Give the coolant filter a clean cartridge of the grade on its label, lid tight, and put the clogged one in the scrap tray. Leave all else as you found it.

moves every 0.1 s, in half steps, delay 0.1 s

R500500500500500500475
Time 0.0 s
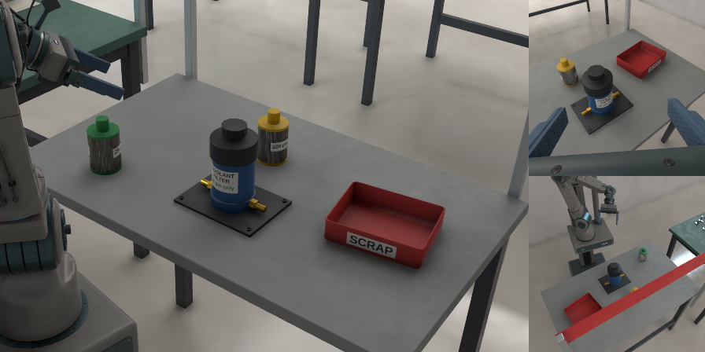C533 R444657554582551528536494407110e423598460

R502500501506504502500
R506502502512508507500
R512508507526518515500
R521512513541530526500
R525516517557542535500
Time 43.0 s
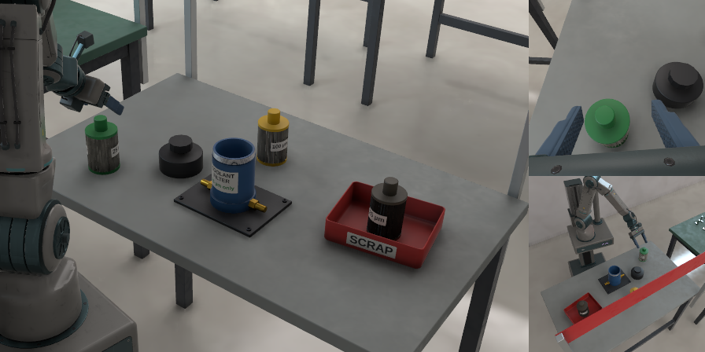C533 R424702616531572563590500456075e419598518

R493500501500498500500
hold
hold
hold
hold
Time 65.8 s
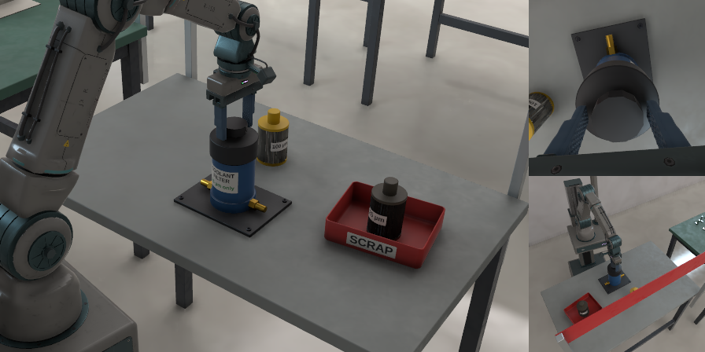C533 R494699589500600500442500419064e448605523

R501500498498384499500
R501498498500384500500
R500498500500384500500
R500500500500384500500
R500500500500410500500
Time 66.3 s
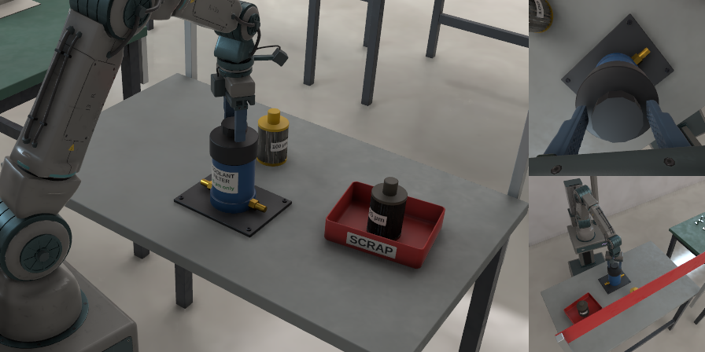C533 R494699589500600500541500409064e452605520

R500500500500454500500
R500500500
hold
hold
R500500500500500500460
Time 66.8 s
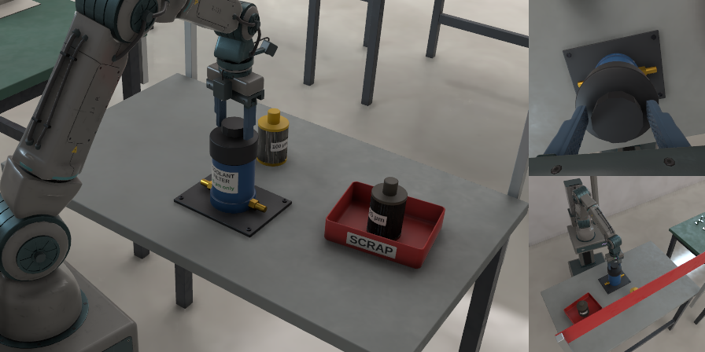C533 R494699589500600500574500433064e454606518

R500500500500500500460
R500500500500500500460
R500500500500502500490
R500500500500514500490
R500500500500534500490
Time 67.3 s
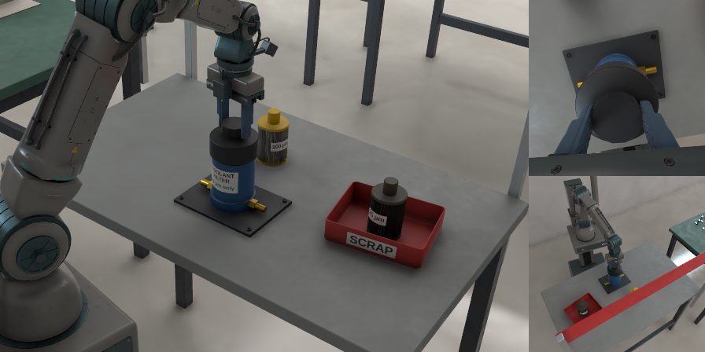C533 R494699589500600500574500432050e454606518

R500500500500564500500
R500500500500592500500
R500500500500608500500
R500500500500614500500
R499500502502616501500e478498517
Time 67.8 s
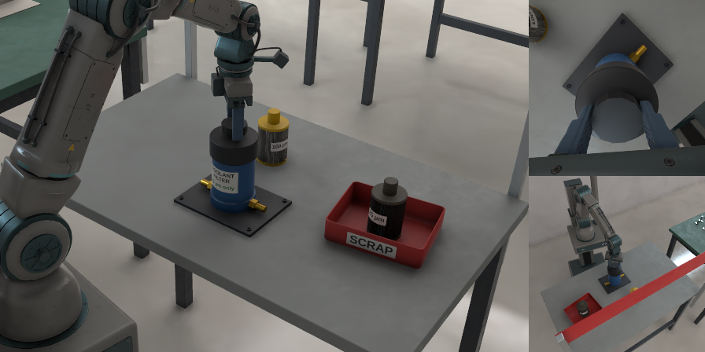C533 R494699589500600500510500401050e452605520

R499500502502616501500
R499500502502616501500
R499500502501616498500
R499500502501616498500
R498500504501616498500
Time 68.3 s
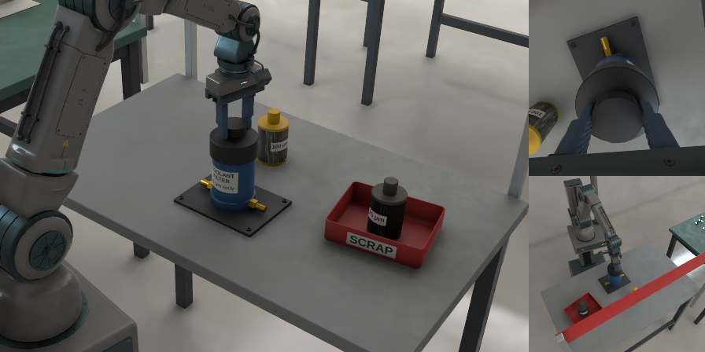C533 R494699588500600499419499442050e447605524

R500500504503614499500
R500500504501614498500
R500500504501616498500
R500500504501616498500
R503500503502616496500
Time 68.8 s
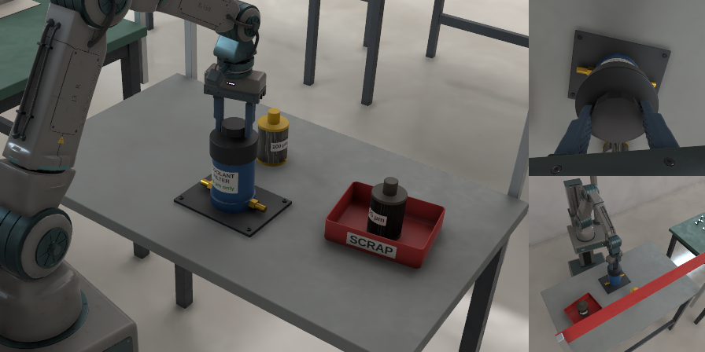C533 R494699588499600499409499541050e443605527

R503500503502616496500
R503500503501616498500
R503500503501616498500
R503500503499616497500
R503500503499614497500
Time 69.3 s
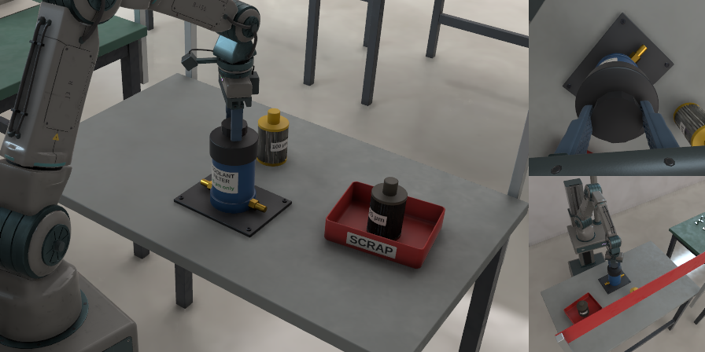C533 R494699589499600500490500600050e439605530

R502500501499614497500e476506520
R502500501499616497500
R502500501499616497500
R502500501501616498500
R502500501501616498500
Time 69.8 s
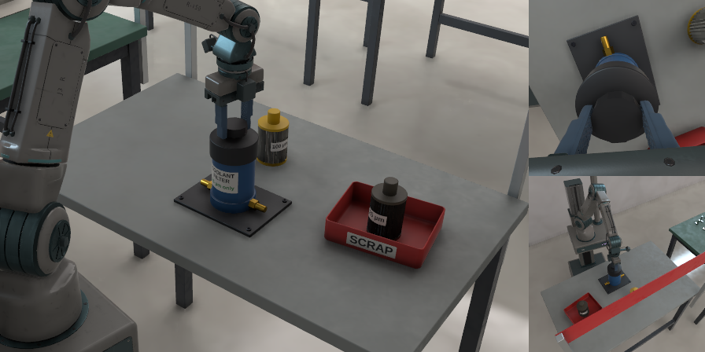C533 R494699589500600500581500558050e434607535

R500500500501616498500
R500500500501614498500
R500498500501614498500
R500498500501604498500
R498498499501582498500
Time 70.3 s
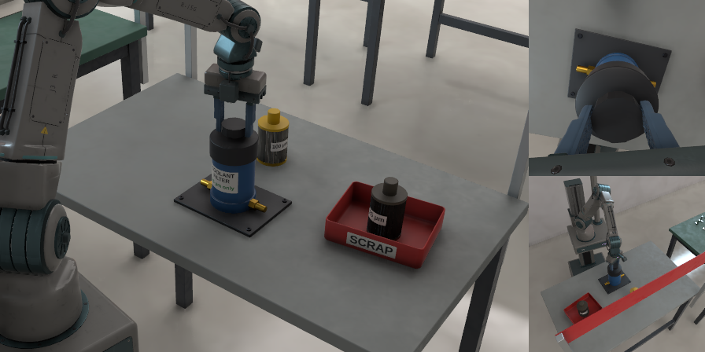C533 R494699589499600500591501460050e429609540

R498498499501552498500
hold
R498498499498506499500
hold
hold
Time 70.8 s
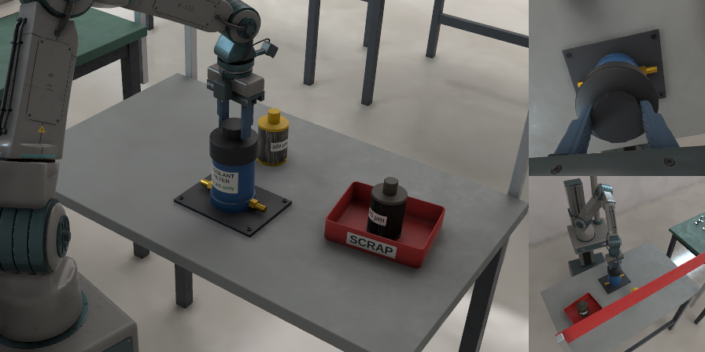C533 R494699589500600500574501432050e426610542

hold
R498498499498498499514
hold
hold
hold
R500502500500474500500
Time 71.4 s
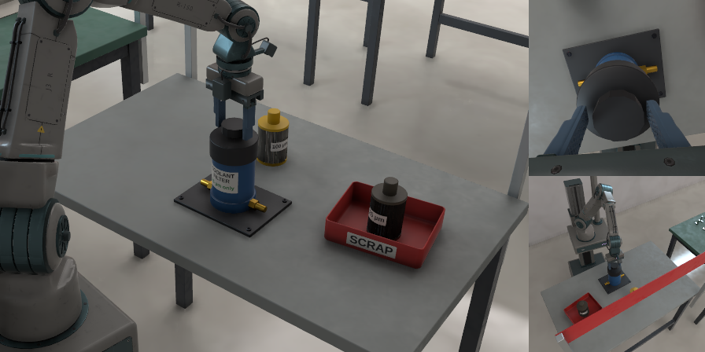C533 R494699589500600500574500433064e426610542

R500500500500430500500
R503500499500398500500
R503500499500386500500
R500500500500384500500
R498500499500384500500
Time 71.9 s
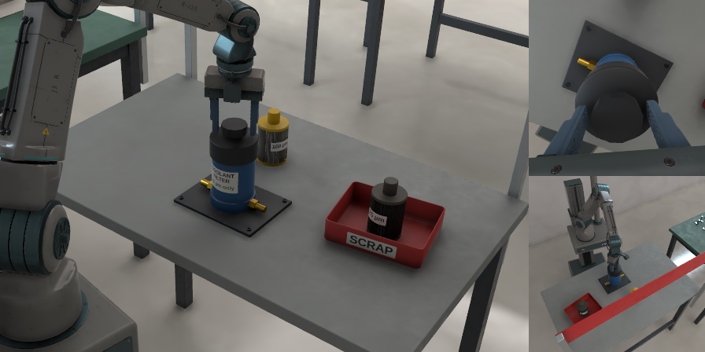C533 R494699589500600500600500501064e430608538

R500500500499384502500
R500500500499386502500
R502500501500386500500
R501498498500384500500
R501498498500384500500
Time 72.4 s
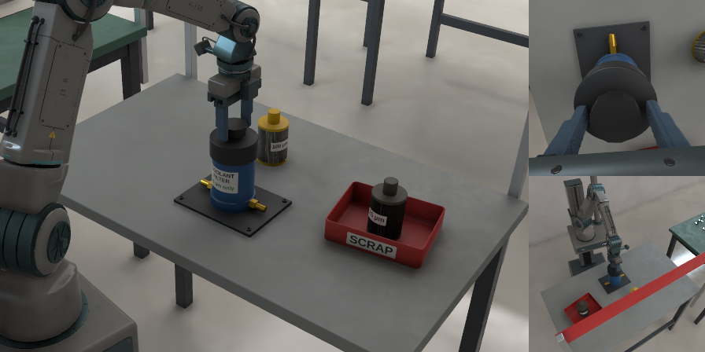C533 R494699589500600500550500587064e435606533

R500500500498384499500e512498492
R500500500498384499500
R499500502499384502500
R501500498499386502500
R501500498500386500500
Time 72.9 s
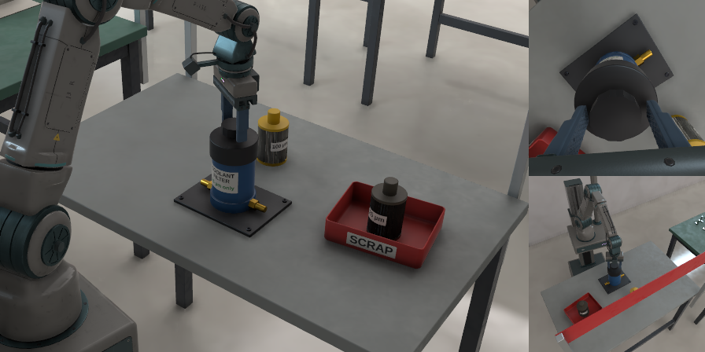C533 R494699589500600500450500586064e440605530

R500500500500384500500
R500500500500384500500
R500500500498384499500
R500500500498384499500
R500500500500384500500
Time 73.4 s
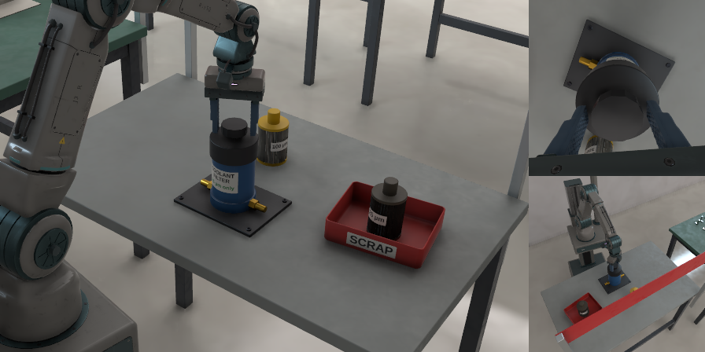C533 R494699589500600500400500499064e444605526

R502500501499384502500
R500500500500384500500
R500500500500386500500
R501500498500386500500
R500500500500384500500
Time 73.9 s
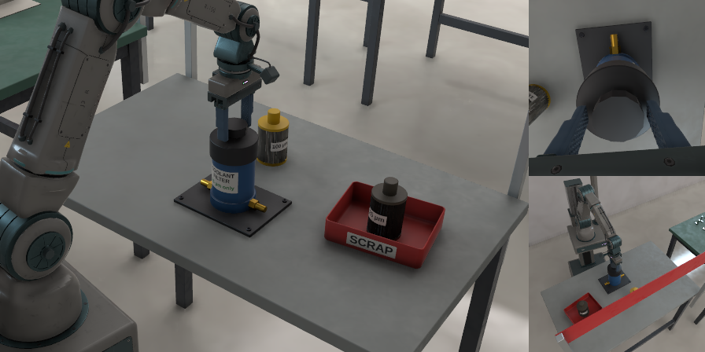C533 R494699589500600500450500413064e448605523

R500500500500384500500
R500498500498384499500e512502492
R500500500498384499500
R500500500500384500500
R501500498499410502500
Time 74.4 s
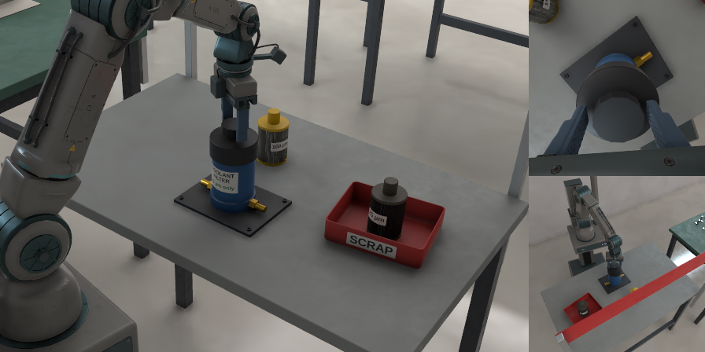C533 R494699589500600500551499414064e452606520

R501500498500454500500
hold
hold
hold
R500500500500500500460
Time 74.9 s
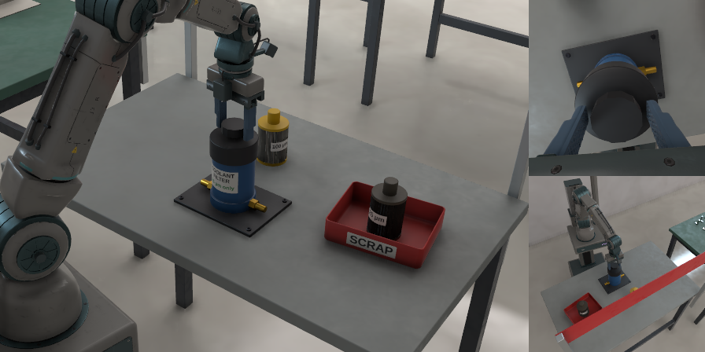C533 R494699589500600500574500433064e454606519

R500500500500500500460
R500500500500500500460
R500500500500500500490
R500500500500524500490
R500500500500566500490
R500500500500598500500
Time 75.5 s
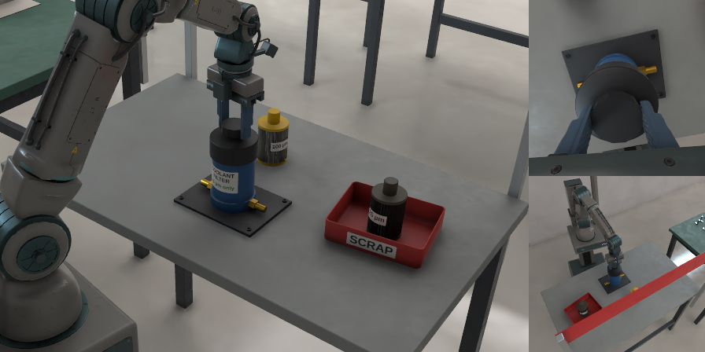C533 R494699589500600500570500429050e454606519

R500500500500608500500
R500500500502610501500
R499500502502610501500
R499500502502610501500
R499500502503610499500
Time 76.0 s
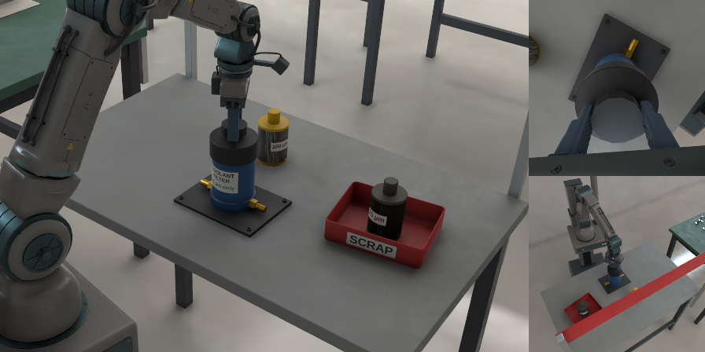C533 R494699589500600499484499401050e450605522

R499500502503610499500
R499500502503608499500
R499500502501608498500
R500500504501610498500
R500500504501610498500e479500515
